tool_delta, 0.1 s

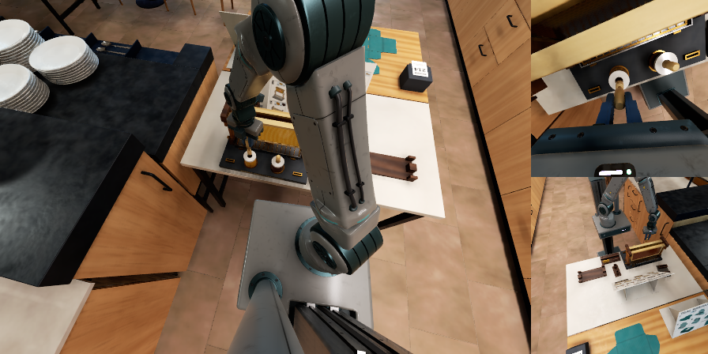R -65 618 418, 1 100 0, 88 -1 -47, 17. Base. Head 8 66. Camera 1600, 0 91 41, 100 0 0

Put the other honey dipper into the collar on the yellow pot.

R499500510500500500493 B500500500 E499499
